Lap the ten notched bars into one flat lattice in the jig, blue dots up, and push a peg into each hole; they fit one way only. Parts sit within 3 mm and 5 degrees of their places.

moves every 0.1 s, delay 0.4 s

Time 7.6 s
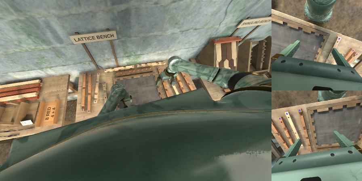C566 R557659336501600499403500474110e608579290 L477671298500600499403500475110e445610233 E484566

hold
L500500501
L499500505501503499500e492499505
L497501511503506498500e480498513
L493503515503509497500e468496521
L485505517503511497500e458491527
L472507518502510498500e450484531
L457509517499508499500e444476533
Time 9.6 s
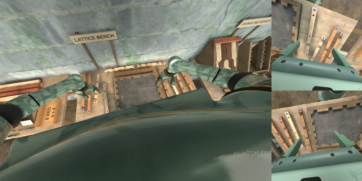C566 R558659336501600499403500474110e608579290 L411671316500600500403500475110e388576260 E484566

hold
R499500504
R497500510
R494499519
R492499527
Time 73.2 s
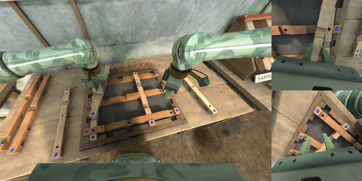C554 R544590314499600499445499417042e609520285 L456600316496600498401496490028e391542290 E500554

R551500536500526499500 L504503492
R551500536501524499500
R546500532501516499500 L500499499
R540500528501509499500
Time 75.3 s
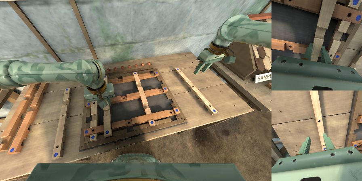C554 R592591346500600500405500470042e618526279 L462606303497600497403497477028e393545291 E500554

L500504499502500500500
L500505499
L500504499501500501500
L500502499
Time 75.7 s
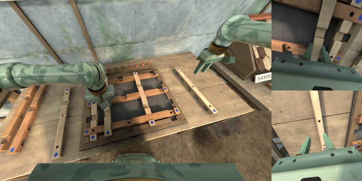C554 R592591346500600500405500470042e618526279 L462609303498600497403497477028e393547291 E500554

hold
hold
L500500499500500500513
L500499499
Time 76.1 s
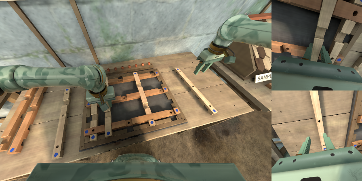C554 R592591346500600500405500470042e618526279 L462610303497600499403497477028e393547291 E500554

hold
L500498500
L500493500
L500485499
L495476499e494488497
L488471500500502500500
L478476501500507500500
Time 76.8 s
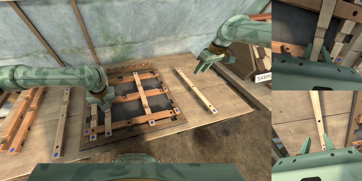C554 R592591346500600500405500470042e618526279 L462609303497600499403497477041e393547291 E500554

L468484501500513500500
L458491502500525500500
L452497502501536500500
L447500502501544501500
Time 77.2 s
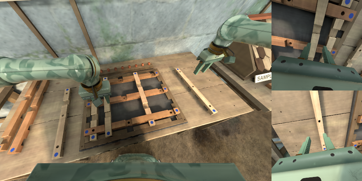C554 R592591346500600500405500470042e618526279 L456599303497600499402497482041e388541287 E500554

L445501503500549501503
L444501503500551501500
L445500502500550501500
L445500502500550501500
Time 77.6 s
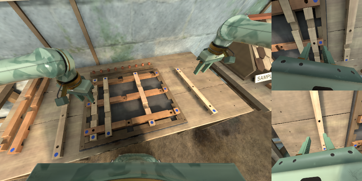C554 R592591346500600500405500470042e618526279 L436596305498600501405498532041e373542270 E500554

L445501503500550501500
L444501503500550501500
L445500502500550501500
L445500502500550501500
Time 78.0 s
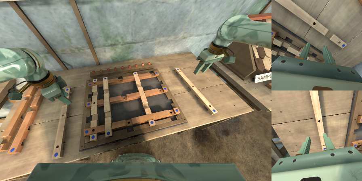C554 R592591346500600500405500470042e618526279 L411597306500600501454499589044e364541251 E500554

L445500503500550501500
L445500503500551501500
L444501503500551502500
L446504502500547502500
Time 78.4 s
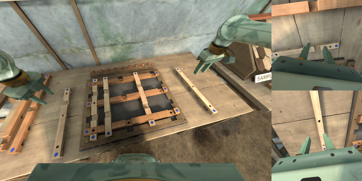C554 R592591346500600500405500470042e618526279 L386597307501600500529499596044e361538239 E500554

L450509502500541501500
L458517503500528501500
L466523503500516501500
L478521502500508501500
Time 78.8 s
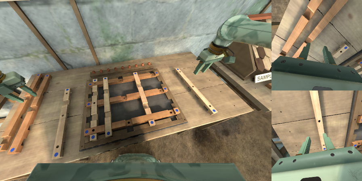C554 R592591346500600500405500470042e618526279 L362598309501600499586500551044e361537237 E500554

L489514501
L496507500
hold
hold
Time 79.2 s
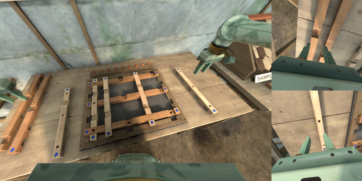C554 R592591346500600500405500470042e618526279 L346606309501600499597500523044e362540240 E500554

hold
hold
L500500500
L500502500
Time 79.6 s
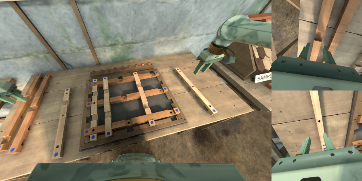C554 R592591346500600500405500470042e618526279 L345608310500600499597500523044e362540241 E500554

L500507500
L501510500
L501511500
L500510500
L500507500
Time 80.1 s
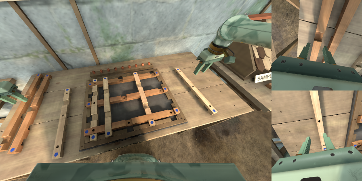C554 R592591346500600500405500470042e618526279 L345610310500600499597500523044e362541241 E500554

L500504500
hold
L500500499
L500500499500501500460
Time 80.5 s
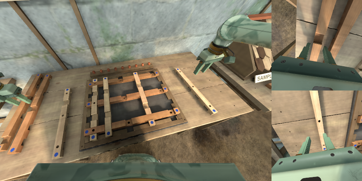C554 R592591346500600500405500470042e618526279 L345614310500600499597500523044e362542242 E500554

L500500499500501500460
L500499500501500500471
hold
hold
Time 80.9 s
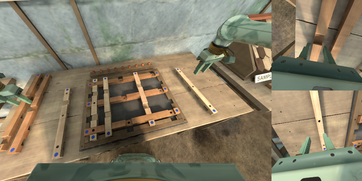C554 R592591346500600500405500470042e618526279 L345615310500600499597500523030e362542242 E500554

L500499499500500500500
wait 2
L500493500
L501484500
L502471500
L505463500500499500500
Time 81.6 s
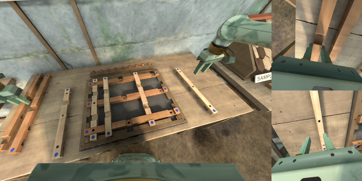C554 R592591346500600500405500470042e618526279 L345615310500600499597500523028e362542242 E500554

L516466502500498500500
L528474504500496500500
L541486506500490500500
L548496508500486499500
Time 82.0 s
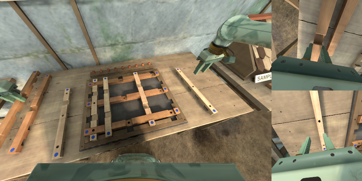C554 R592591346500600500405500470042e618526279 L346604310500600499597500523028e362539240 E500554

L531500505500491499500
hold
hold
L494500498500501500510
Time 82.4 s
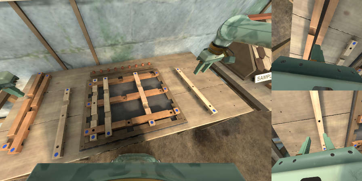C554 R592591346500600500405500470042e618526279 L363596313500600500593500536000e362539240 E500554

L488501498500502500517
L483503497500504500500
L481506497500505500510
L482509497500506500500
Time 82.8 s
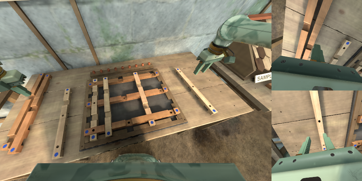C554 R592591346500600500405500470042e618526279 L364597313500600500593500538006e362539241 E500554

L483511497500506500504
L485514498500505500500
L488517498500505500500
L491516498
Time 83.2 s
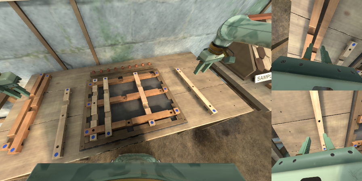C554 R592591346500600500405500470042e618526279 L357599312500600500595500531027e362539240 E500554

L494513499500501501500
L497507499
hold
hold
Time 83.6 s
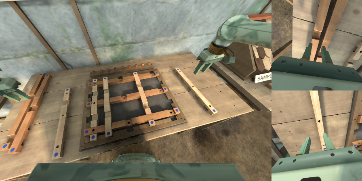C554 R592591346500600500405500470042e618526279 L351606311500600499597500525031e362540241 E500554

hold
L500501500
L500503499
L500505499
L500505499
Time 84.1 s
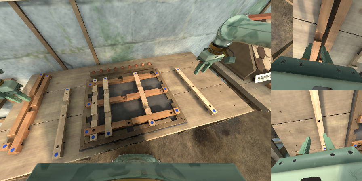C554 R592591346500600500405500470042e618526279 L350608311500600499597500524031e362541241 E500554

L500505500
L500505500
L500505499
L500505499
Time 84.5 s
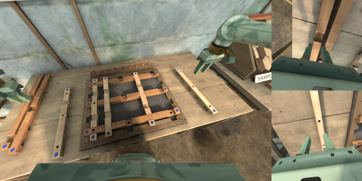C554 R592591346500600500405500470042e618526279 L350610311500600499597501524031e362541241 E500554

L500505500
L500505500
L500503500
L501501499
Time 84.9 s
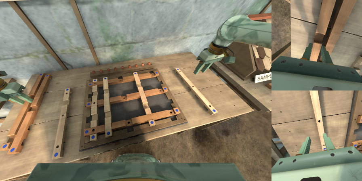C554 R592591346500600500405500470042e618526279 L350613311500600499597501524031e362542242 E500554

hold
L500500499500500500469
hold
hold
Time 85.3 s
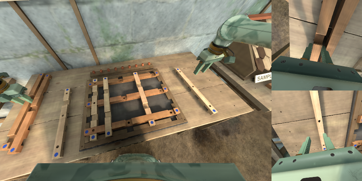C554 R592591346500600500405500470042e618526279 L350614311500600499597501524031e362542242 E500554

hold
hold
hold
hold
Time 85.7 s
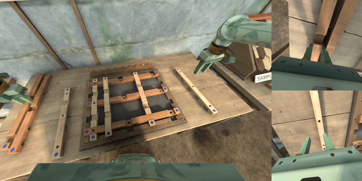C554 R592591346500600500405500470042e618526279 L350615311500600499597501524028e362542242 E500554

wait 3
L499494500
L500486500
L502473500
L505463500
L513466501500498500500
L524473504500496500500
L536485506500492499500
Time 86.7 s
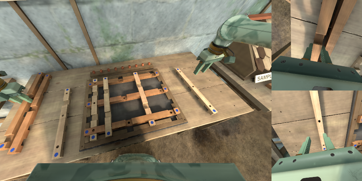C554 R592591346500600500405500470042e618526279 L350608311500600499597501524028e362541241 E500554

L547494508500487499500
L555499509500482499500
L559500510500479499500
L561500511500478499500
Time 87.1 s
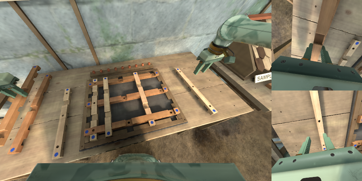C554 R592591346500600500405500470042e618526279 L361597312500600499595501532028e362539240 E500554

L561500511500478499500e508506529
L561501510500477499500e510507531
L561500510500477499500e513509534
L561500510500478499500e517508537
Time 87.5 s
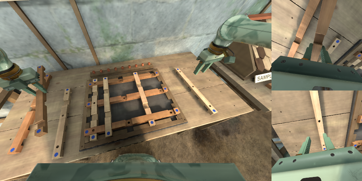C554 R592591346500600500405500470042e618526279 L386597317500600499581500559028e363543248 E500554

L561500510500477499500
L560500509500477499500
L560500509500478499500
L561500510500478499500
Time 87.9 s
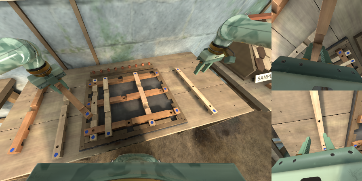C554 R592591346500600500405500470042e618526279 L413598321500600500555500583028e370546263 E500554

L560500510500477499500
L560500510500477499500
L560500510500478499500
L561502510500479499500
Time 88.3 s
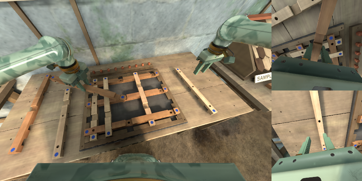C554 R592591346500600500405500470042e618526279 L440599326500600500523500597028e382547281 E500554

L558505509500482499500
L552508508500488499500
L542510507501494499500
L529509505
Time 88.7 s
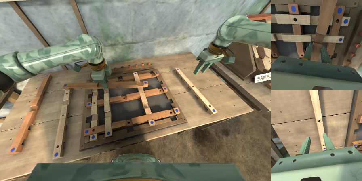C554 R592591346500600500405500470042e618526279 L466599330500600500489500599028e402546297 E500554

L517506503
L507502501
hold
hold
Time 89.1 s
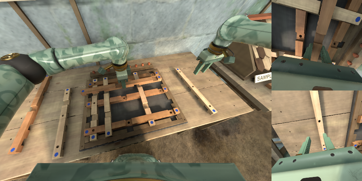C554 R592591346500600500405500470042e617526279 L485604333500600500477500597028e419547303 E500554

hold
hold
L500500500
L500501499499500500500
L500503498
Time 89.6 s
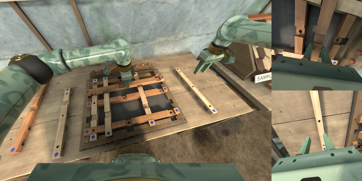C554 R592591346500600500405500470042e618526279 L487604334501600501477500597028e421548304 E500554

L500504499
L500504499
L500504499
L500505499
L500505499
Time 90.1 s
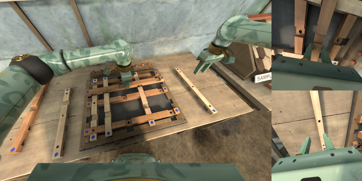C554 R592591346500600500405500470042e618526279 L487606333501600500477501597028e421549304 E500554

L500504500
L500503500
L499503500
L499503500
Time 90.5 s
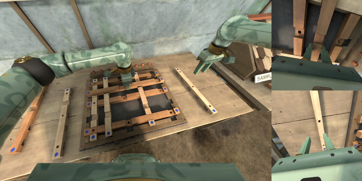C554 R592591346500600500405500470042e618526279 L487608333501600500477501597028e421550303 E500554

L500504500500500501500
L500504500
L500504499500500501500
hold
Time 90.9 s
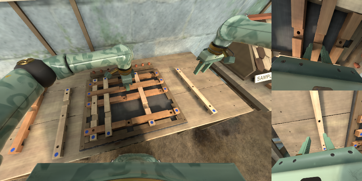C554 R592591346500600500405500470042e618526279 L487610333501600500477501597028e421551303 E500554

hold
L500500499500500500512
hold
hold
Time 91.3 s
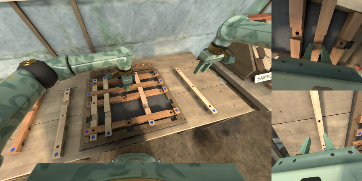C554 R592591346500600500405500470042e618526279 L487612334499600500477500597028e422552303 E500554

L500498500
L500492500
L500486499
L497477497
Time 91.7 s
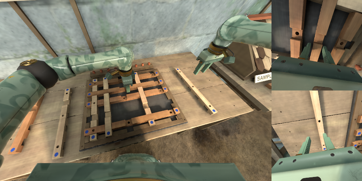C554 R592591346500600500405500470042e618526279 L487612333499600499477500597040e422552303 E500554

L492471496500501500500
L485474493500504500500
L478480490500508500500
L470488487500514500500
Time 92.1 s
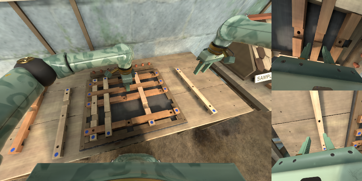C554 R592591346500600500405500470042e618526279 L487606333499600500477500597040e421548304 E500554

L462495483500520500503
L454499479500527500500e456510478
L448500477500531501500e453512471
L445501476500533501500
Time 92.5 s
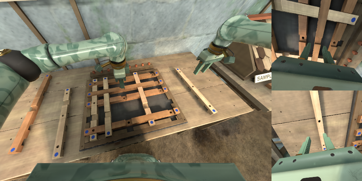C554 R592591346500600500405500470042e618526279 L477597329499600500490500599040e411543301 E500554

L444501475499534500500
L444502475499534501500
L444502475500534501500
L443502475500534501500
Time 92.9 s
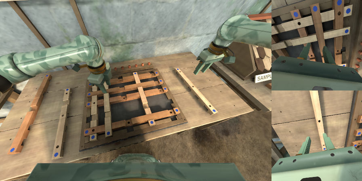C554 R592591346500600500405500470042e618526279 L456597320500600501534499594043e390547289 E500554

L445502475499533501500
L451506478499529501500
L458511481499524501500
L465517484500517501500
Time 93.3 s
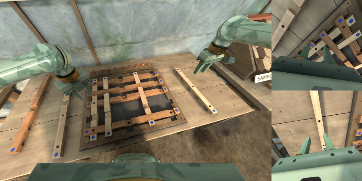C554 R592591346500600500405500470042e618526279 L431598309500600500576500564043e372548267 E500554

L472521488500510500500
L481518492500505500500
L489513495
hold
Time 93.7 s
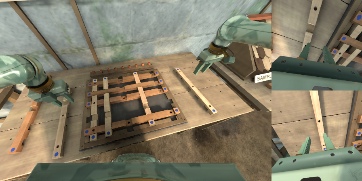C554 R592591346500600500405500470042e618526279 L412603301500600499594500533043e363544247 E500554

L499501499
hold
hold
L501504500
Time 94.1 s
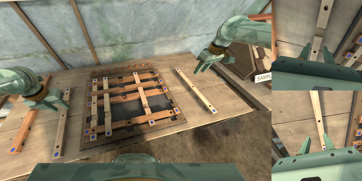C554 R592591346500600500405500470042e618526279 L406609298500600499596500529043e362542242 E500554

L501509500
L500511499
L499511499
L500509500
L500506500
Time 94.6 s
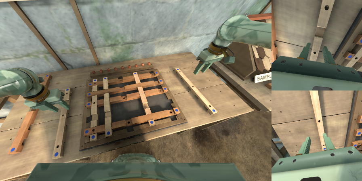C554 R592591346500600500405500470042e618526279 L406611299500600499596500529043e362543243 E500554

hold
hold
L500499499500500500460
L500499499500500500460
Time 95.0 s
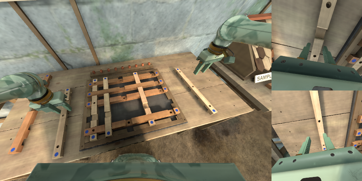C554 R592591346500600500405500470042e618526279 L406615298500600499596500529043e362544243 E500554

L500500500500500500473
hold
hold
hold
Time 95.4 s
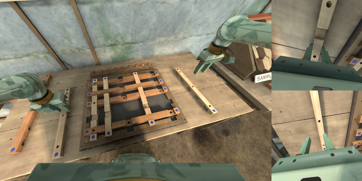C554 R592591346500600500405500470042e618526279 L406615298500600499596500529027e362544243 E500554

L500493499
L500485499
L501474500
L504466500
L512467502499497500500
L521474503499492500500
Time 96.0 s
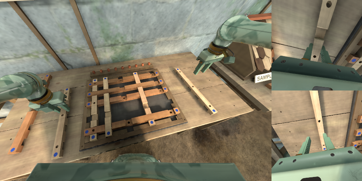C554 R592591346500600500405500470042e618526279 L406612298500600499596500529028e362543242 E500554

L532484505500485500500
L541493507500479500500
L544498508500472500500
L546500508500466499500
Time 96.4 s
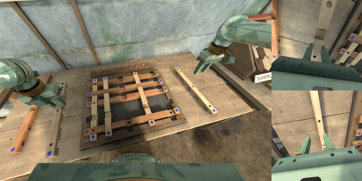C554 R592591346500600500405500470042e618526279 L411599299500600499594500534028e363543246 E500554

L547500508500464499500
L548500508500463499500e526500544
L548500508500463499500
L547500508500463499500
